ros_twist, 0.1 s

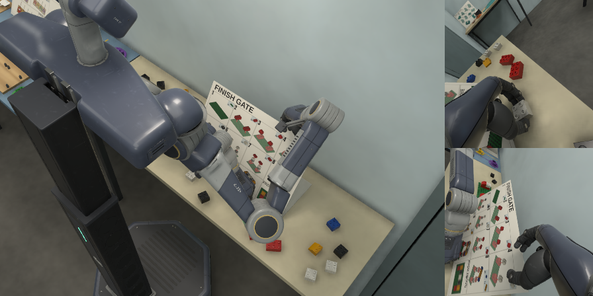R 404 -321 309, 0 0 -100, 50 87 0, 42, tips 15 18 124, 24 75 125, 6 75 125, -10 40 66, -22 39 59. L 256 -250 15, 0 0 -100, 13 99 0, 31, tips 15 -23 124, 23 -69 125, 6 -68 126, -10 -40 66, -21 -39 60. Base. Camera -324 -727 1328, 44 41 -80, 68 -73 -1

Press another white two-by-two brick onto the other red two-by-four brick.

right_twist: {linear: {x: 0.000, y: 0.000, z: 0.000}, angular: {x: 0.00, y: 0.00, z: 0.00}}
right_gripper: {position: 0.043}
right_thumb: {thumb_x: 0.000, thumb_y: 0.000, thumb_z: 0.000}
right_index: {index_x: 0.000, index_y: 0.000, index_z: 0.000}
right_middle: {middle_x: 0.000, middle_y: 0.000, middle_z: 0.000}
right_ring: {ring_x: 0.000, ring_y: 0.000, ring_z: 0.000}
right_little: {little_x: 0.000, little_y: 0.000, little_z: 0.000}
left_twist: {linear: {x: 0.000, y: 0.000, z: 0.000}, angular: {x: 0.00, y: 0.00, z: 0.00}}
left_gripper: {position: 0.027}
left_thumb: {thumb_x: 0.001, thumb_y: 0.028, thumb_z: 0.001}
left_index: {index_x: 0.000, index_y: 0.015, index_z: 0.000}
left_middle: {middle_x: 0.000, middle_y: 0.000, middle_z: 0.000}
left_ring: {ring_x: 0.000, ring_y: 0.000, ring_z: 0.000}
left_little: {little_x: 0.000, little_y: 0.000, little_z: 0.000}
cmd_vel: {linear: {x: 0.000, y: 0.000}, angular: {z: 0.00}}
